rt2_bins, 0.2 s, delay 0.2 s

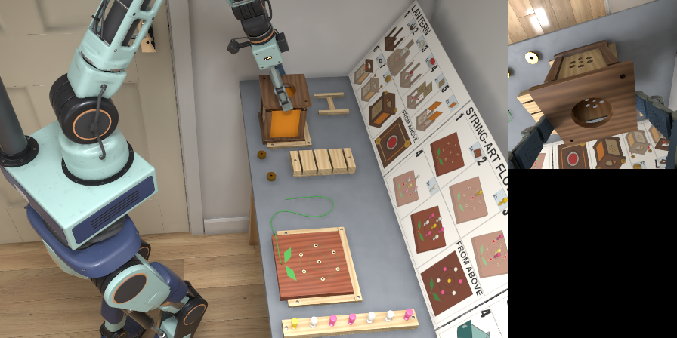R 547 -72 143, 28 -24 -93, 65 76 0, 123. Base. Camera -308 -749 1061, 49 44 -75, 69 -72 3

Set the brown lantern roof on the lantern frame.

0 128 128 124 128 128 128 38 128 128 128
